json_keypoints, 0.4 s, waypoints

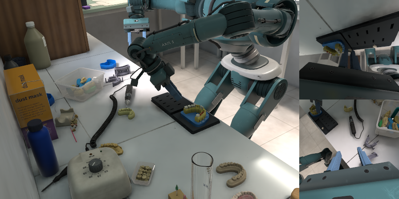R 396 -181 142, 32 54 -77, 86 -51 0, 50. L 431 168 64, -47 33 -82, -58 -82 0, 9. Base. Camera 895 838 515, -41 -77 -49, -87 50 -6
{"right": {"points": [357.2, -246.6, 234.6, 366.1, -163.6, 141.6, 426.2, -199.1, 141.8]}, "left": {"points": [487.0, 128.9, 162.3, 422.6, 156.8, 63.9, 439.1, 180.2, 63.9]}, "base": [0.0, 0.0, 0.000]}

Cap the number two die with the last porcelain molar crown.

{"right": {"points": [357.0, -246.4, 234.4, 365.9, -163.4, 141.4, 426.1, -198.8, 141.8]}, "left": {"points": [500.0, 222.7, 172.6, 430.2, 219.1, 74.2, 433.7, 244.8, 74.2]}, "base": [-0.3, -0.3, 0.000]}
